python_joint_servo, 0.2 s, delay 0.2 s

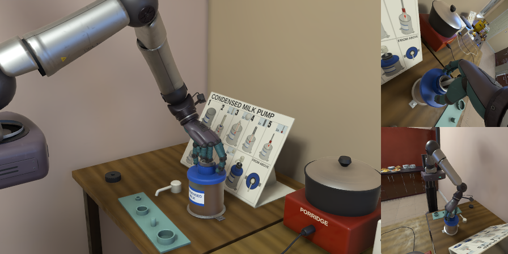R joints 8 66 30 81 100 -64 -46, 620 3 152, 0 0 -100, 31 -95 0, 69, tips 15 5 124, 24 89 126, 6 89 126, -10 40 66, -21 38 59. Torso joints 855. Base. Camera -54 -857 644, 55 77 -33, 81 -58 0
arm.servo_j([0.132, 1.149, 0.517, 1.421, 1.749, -1.113, -0.807])
arm.gripper.move(0.069)
arm.move_thumb(0.015, 0.005, 0.124)
arm.move_index(0.024, 0.089, 0.126)
arm.move_middle(0.006, 0.089, 0.126)
arm.move_ring(-0.010, 0.040, 0.066)
arm.move_little(-0.021, 0.038, 0.059)
torso.move(0.855)
base.move(0.000, 0.000, 0.000)

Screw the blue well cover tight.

arm.servo_j([0.271, 1.025, 0.455, 1.708, 1.169, -0.574, -1.058])
arm.gripper.move(0.054)
arm.move_thumb(0.015, 0.017, 0.124)
arm.move_index(0.024, 0.076, 0.126)
arm.move_middle(0.006, 0.075, 0.126)
arm.move_ring(-0.010, 0.041, 0.066)
arm.move_little(-0.021, 0.039, 0.059)
